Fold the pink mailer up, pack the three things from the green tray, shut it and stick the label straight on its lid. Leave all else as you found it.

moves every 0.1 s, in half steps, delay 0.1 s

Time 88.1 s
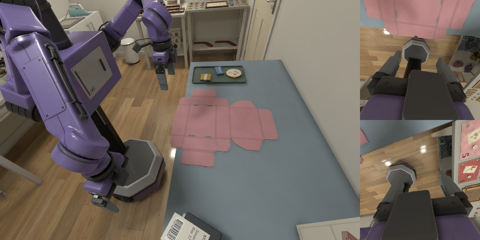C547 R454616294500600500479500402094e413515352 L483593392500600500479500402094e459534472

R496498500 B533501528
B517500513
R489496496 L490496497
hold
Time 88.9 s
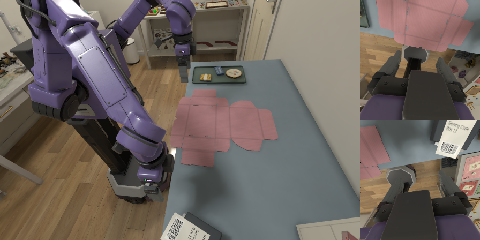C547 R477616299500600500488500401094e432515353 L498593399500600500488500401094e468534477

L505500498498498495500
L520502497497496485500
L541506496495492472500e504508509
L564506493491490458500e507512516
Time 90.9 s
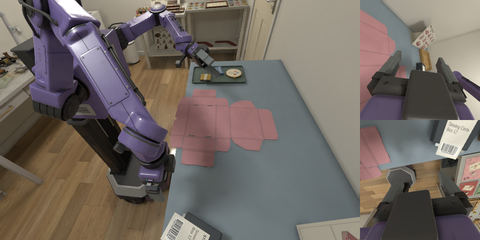C547 R477616299500600500488500401094e432515353 L525590399553519417465416459094e463568520

L465528513496516507500
hold
L494506503
hold
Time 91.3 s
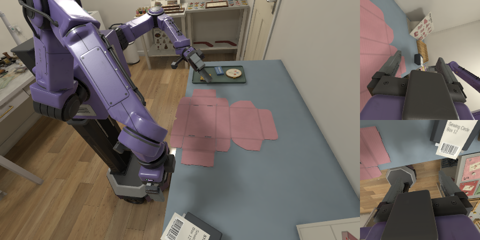C547 R477616299500600500488500401094e432516353 L518596402543518411465413466094e459572525

hold
hold
L498498496500502500500
L492494491498508499500
L481490480497516498500
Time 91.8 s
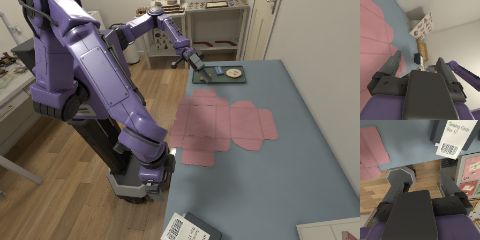C547 R477616299500600500488500401094e432516353 L518596401542518411465413466094e459572525

L470486472497526498500
L458484465497534498500e515506486
L445490462500542500500e517514487
Re500498500 L436502464508550502500e520518481
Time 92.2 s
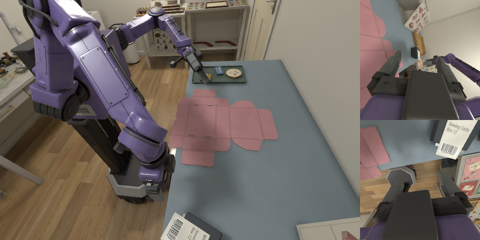C547 R478616299500600500488500401094e432516353 L513594397529515405459413473094e460572523

L432520471519554504500e524522477
Re496506502 L434542483531554506500e524520474
R500498500 L442560497544550507500e526522474
L460584519558542507500e527522469
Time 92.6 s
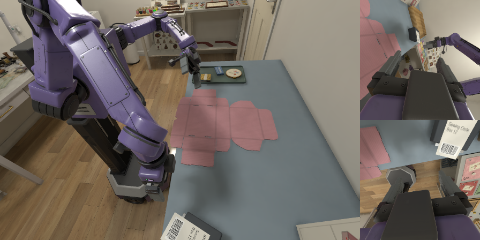C547 R477616299500600500488500401094e432515353 L502597392499526403454414477094e463575520

Re496504502 L484596537570530505500e525524468
Re499500502 L512608560579516503500e526526466
L542608576586500498500e524526465
L567602593588486495500e521530466
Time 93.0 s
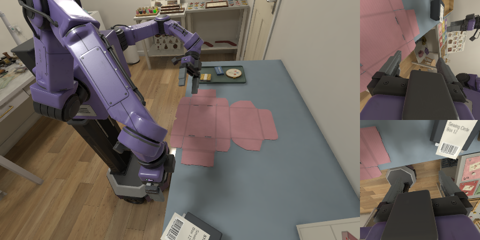C547 R477615299500600500488500401094e432516354 L499613398483560422451426454094e467579515

L586588604587472489500e521526466
L598568611582462484500e518526469
L603550611574456480500e513528473
L598532606566454477500e512524475
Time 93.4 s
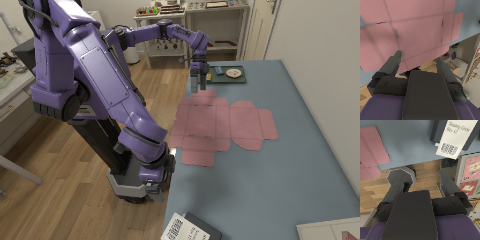C547 R477616299500600500488500401094e432516354 L513627415496590457457459419094e471584510

L589520599555454476500e511520476
L575510584545460477500e508516482
L557500566534468480500e506514485
L538496547524478486500e504510489
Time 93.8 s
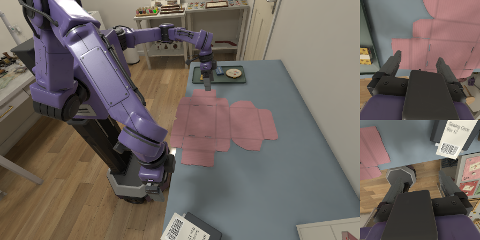C547 R477616299500600500488500401094e432516353 L528630431515598487476491403094e472588507

L521498528514486492500e500510496
Le503500495
hold
hold
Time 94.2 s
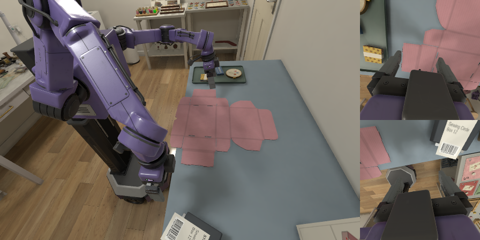C547 R477616299500600500488500401094e432515353 L531630436521598497484500401094e473589505

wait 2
R498502503502500501500
R495510513507498504500e498498483
R491520527515494511500e497498464
R487530543522490517500e494496441
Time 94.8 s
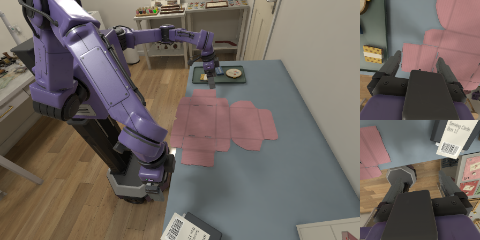C547 R477616300499600501488501401094e432515353 L531630435521598497484500401094e473589505

R484534557529486521500e491500422
R482534568535480524500e488502404
R482526573536476525500e483508387
R485514572537472523500e477518374
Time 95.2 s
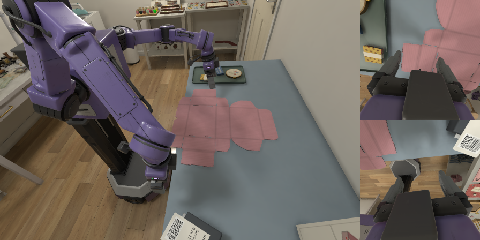C547 R475621308488598515494515401094e431515342 L531630435521598497484500401094e473589505

R491502564533470519500e469528368
R498490552529468514500e464540365
R508480534521470507500e460550367
R518472517514474499500e456558374
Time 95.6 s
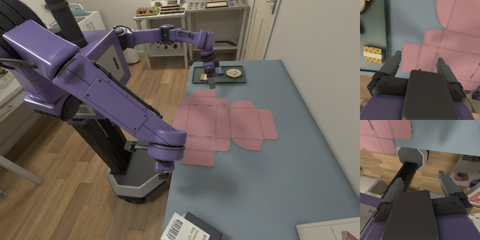C547 R473623319473591530508533406094e426519321 L531630435521598497484500401094e473589505

R523468499509478492500e454564387
R528466486505484487500e455566401
R529466477502490485500e458564416
R527468472497494485500e463558431
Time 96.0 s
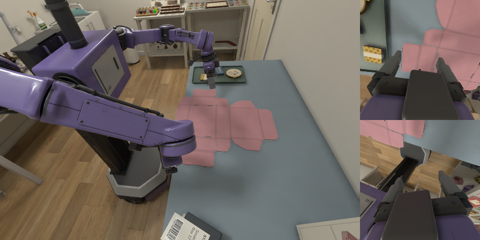C547 R476618321470590532521539411094e419528302 L531630435521598497484500401094e473589505

R523474472496498486500e469550448
R517480475497500489500e477536464
Re486522480
R504494493
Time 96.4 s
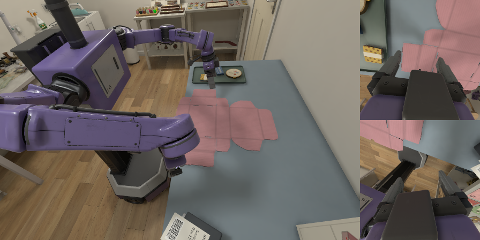C547 R480613316477592531526536411094e413537292 L531630435521598497484500401094e473589505

hold
hold
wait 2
R502504504497498501500e505504498
R505508507492496502500e513506501
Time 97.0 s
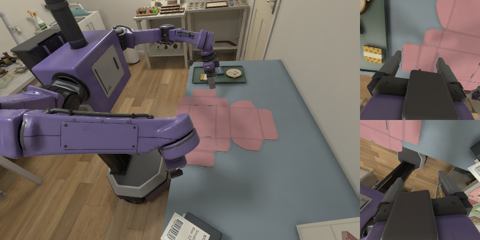C547 R481613315478593531527536410094e413538291 L531630435521598497484500401094e473589505

R507512516489494503500e522510501
R511518522485492506500e530512503
R516522529483490506500e539518504
R520526534479488504500e548526504
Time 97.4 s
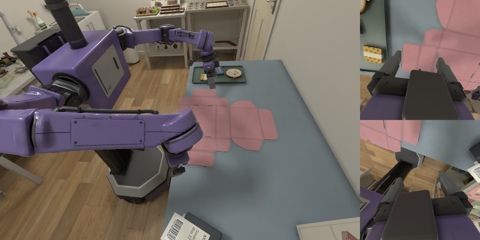C547 R482614317476594525529532410094e416539291 L531630435521598497484500401094e473589505

R526530540476486502500e553534504
R529534546475486500500e557542505
R534536554475486495500e562550505
R539536561477488492500e562558505
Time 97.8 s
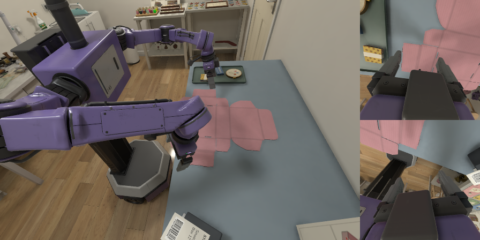C547 R486619323472595511535520409094e424544292 L531630435521598497484500401094e473589505

R543534566477492487500e561566507
R548532569480496482500e556576506
R550528570485500478500e550584505
R553524569490506474500e544586507
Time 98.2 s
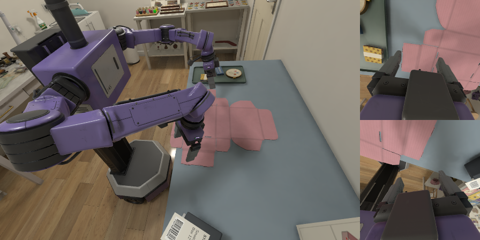C547 R493625333477597496541506409094e435554294 L531630435521598497484500401094e473589505

R553520565494512469500e535594504
R554514556500520468500e526598503
R552510546503526467500e519598504
R551506531506532469500e511596504 Le500502500
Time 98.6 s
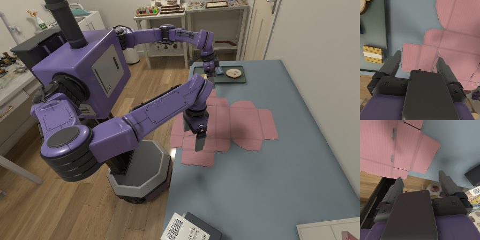C547 R501628344491599492536495407094e442569295 L531630435521598497484500401094e473589505

R549504519508536470500e502590504
R545502505509538473500e499586506
R541502493508540474500e491582504
R535502483507540479500e490574506
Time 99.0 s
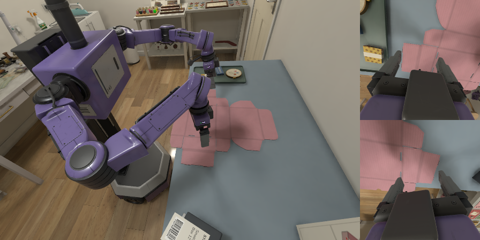C547 R510629348507600496517494402094e443584296 L531630435521598497484500401094e473589505

R527504476508538482500e486564504
R522504473506534485500e485554503
R517504475504528489500e486540501
R512502479502522492500e488528500
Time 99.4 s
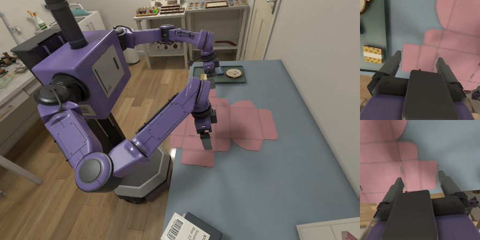C547 R515630345517599497494498400094e441595296 L531630435521598497484500401094e473589505

R508502486503514495500e493518501
hold
hold
hold
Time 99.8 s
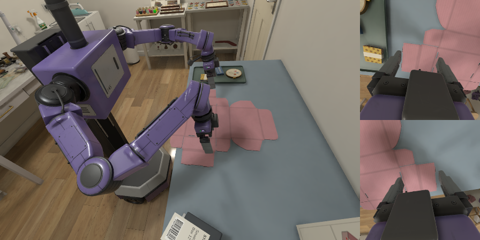C547 R516630342520598497484500401094e440599297 L531630435521598497484500401094e473589505

hold
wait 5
R514524499498500492460e495502497 L514524499498500492460
R529548498496500482460e490512497 L527546497497500485460
R540568498495500476460e487526499 L539568497495500476460
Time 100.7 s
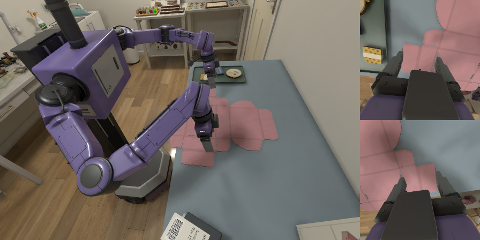C547 R517631342522597496484500401064e439599297 L532631435523597496484500401070e473589505

R545572498497498473460e483536502 L543572497496500475460
R545574498495498472460e484542507 L544574500495500472460
R542572499497498473460e484540507 L542570499496500475484
R531562499497500480500e487532507 L528562500497500480500
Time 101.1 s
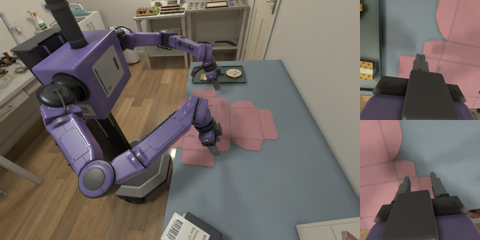C547 R525643342536593494485500401054e437604297 L539643435535593494484500401000e471596506

R516550500e490524506 L516552500
R507540499498500495460 L504542500
R497536501499500497479 L500536500
R487524502 L485524503498500499500
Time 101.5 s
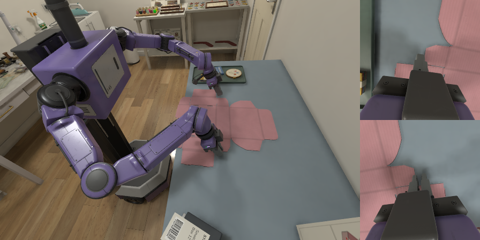C547 R528652342542591493485500401000e436608298 L542652435541591494484500401000e469601506

R474514506500500500500 L471514507
R462506511 L456504512500498500500e482502529
R453506515501498503500 L447504516e478504531
R446506518501496503500 L439504518501496503500e476502535
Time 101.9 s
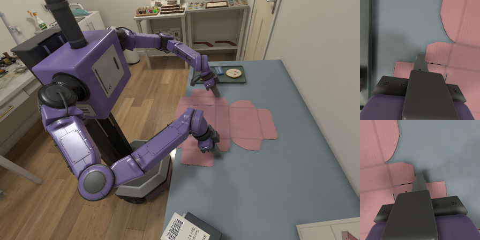C547 R524653342543590493485500401000e434609297 L538654436542590493485500401000e467601508

R445506520 L438506520e472502537
R445506520499496502500 L438504520499496502500
R450506520 L443504520
R459506516 L452506516501498503500
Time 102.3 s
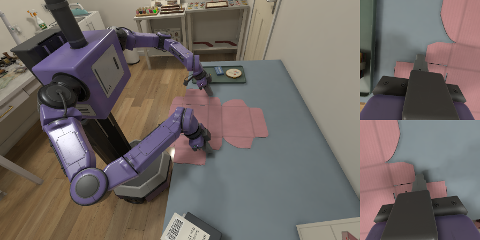C547 R516653345543590494487500401000e430608294 L529654439543590493486499401000e463602514

R468506512501498503500 L464506514
Re490506497 L479506509
hold
hold
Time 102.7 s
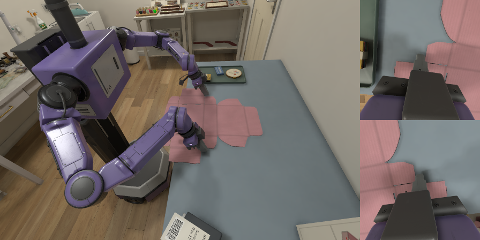C547 R512653347543590494487500401000e427608292 L523654440542590494487499401000e461601518

hold
hold
R503484502 L503484502
R503466506501500503540 L511466501496500502500
R479454537502500505540 L528458500473502512500e493488512
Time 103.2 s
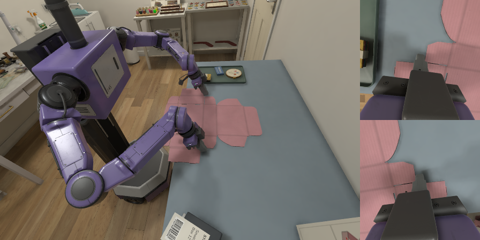C547 R512653347542590494488500401000e427608292 L523653441542591494487500401000e460601518

R443458569501500510540 L542464499445506524500e479494525
R413466600501500514540 L553472500424508533500e471504527
R400472611501500514540 L557474500414510534500e476512518
R396484611500500512521 L558482496411508535500e489526499
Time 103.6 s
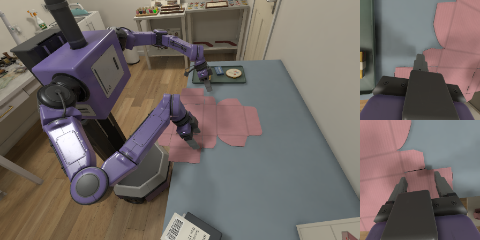C547 R503646358538592495488500401083e431607294 L529647440529590467486470406000e458599521

R393500607 L556496490410508537500
R392512606e538522547 L555508485410508541500
R391518608e542526556 L552514486416508540500
R391520608e545528567 L535512490439504527500e530534443
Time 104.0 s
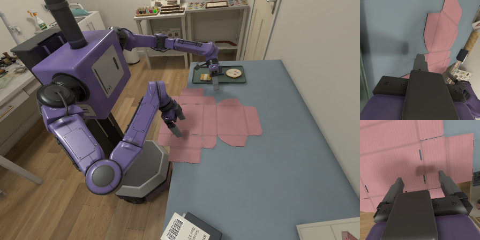C547 R486646376534594495488500401094e438608300 L538647439508567426494427432000e458604518

R396522599e546524572 L519508495466502515500
R423534571e527528554
R455548539e501532531
R486554513e483532509
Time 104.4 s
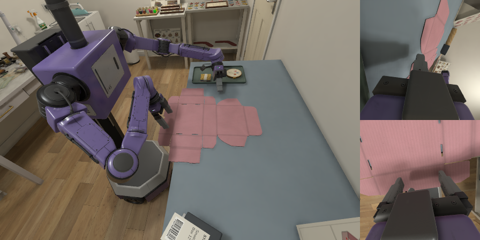C547 R470650391534594495488499401094e445613310 L542648438501551414501414449000e462609511

R500550500e478526499 L499500497
R505542498
R506536497 L498502495
R505524498 L496510470493500501500
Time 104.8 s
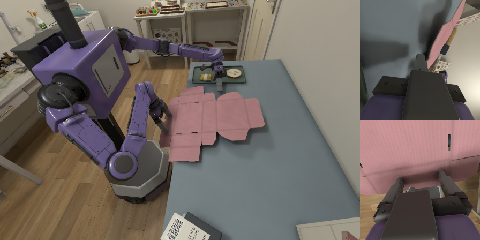C547 R470658392534594495488500401094e442617312 L542648438501551414501414449000e462609511

L493520439487500499500e507514479
L489520413487500499500
L490510405
L489502402496500500500
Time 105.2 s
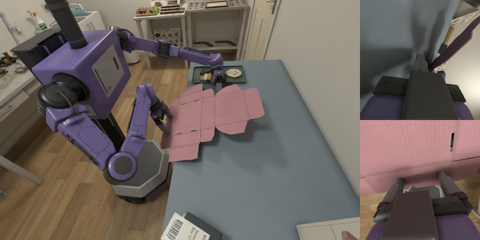C547 R470660392534594496488500401094e441618311 L541651428501546411501411454000e463610508

L488496408493502501500
L487476433477510501500
R503496499 L487454465460522502500e510524450
R505464498 L489444491447536504500e522514428
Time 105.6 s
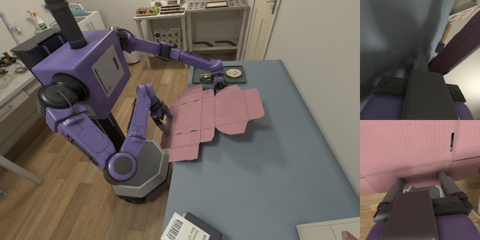C547 R470660391534594496488500401094e441618311 L539649414498539408500408461000e466612502

R515428502498500495500e528470507 L490448501446542506500e540498401
R540414515496500475500e540472523 L493464501459534504500
R567424528494500450500e540482539
R588446539492500433500e533496546
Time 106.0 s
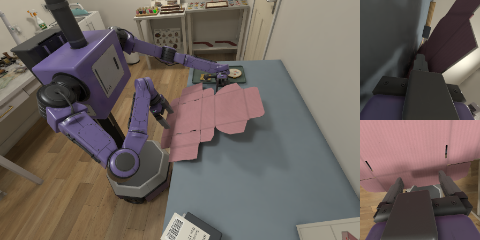C547 R474650392540591495488500401094e444615312 L537641414478513403498401487000e470613489

R601460541490500428500e530496545
R612476538491500431500e528490539
R616492531493498436500e530480533
R588514520496498454500
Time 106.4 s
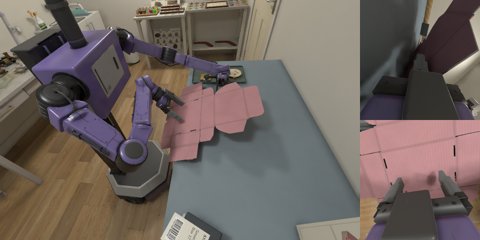C547 R491644399571569490487499401094e450614320 L537640414477511403497401489000e471612486

R550530510
R519540504
R504544500
R503548499
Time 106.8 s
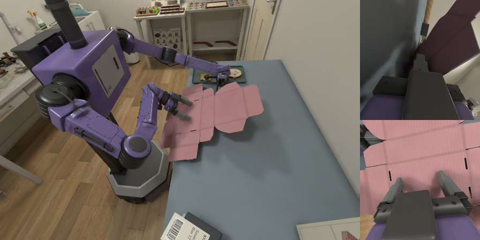C547 R500648401582557490488500401094e453612322 L537641414477511403497401489000e471612487

R500554500
R498550499
hold
hold
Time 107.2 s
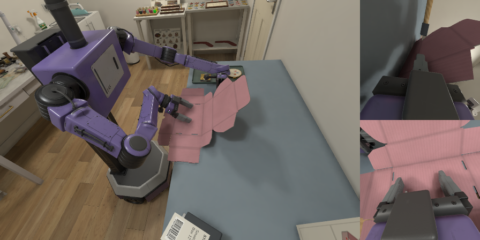C547 R500651401583554490488500401094e453612323 L537640414477511403497401489000e471612486

hold
R499530497
hold
L493494501497502501500
L475482504495506502500
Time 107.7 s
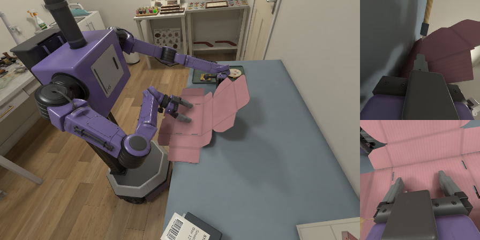C547 R500651401584554490488500401094e453612323 L537640414477511403497401489000e471612486

L453476506495508502500
L437476510500512500500
L428488510508514498500
L427502512514518496500
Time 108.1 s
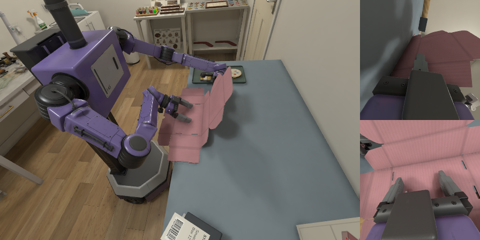C547 R500651401584554490488500401094e453612323 L529636415473510404497400491000e468614494

L432512510515520497500
L440516509518522496500e488494530
L448512507520520497500
L453512506523516497500
